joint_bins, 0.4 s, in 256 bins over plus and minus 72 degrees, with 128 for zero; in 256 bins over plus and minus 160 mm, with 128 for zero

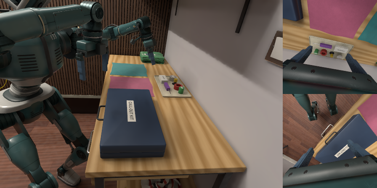R joints 112 7 -83 95 -67 97 -89, 348 52 223, 0 0 -100, 0 100 0, 110. L joints 98 93 -77 112 -98 98 -128, 380 497 180, 28 18 -94, -57 82 -1, 110. Torso joints 294. Base. Camera 787 -408 474, -40 79 -47, 87 49 8

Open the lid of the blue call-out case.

125 130 119 133 124 119 167 142 128 130 128 127 128 128 126 255 128 128 128 128
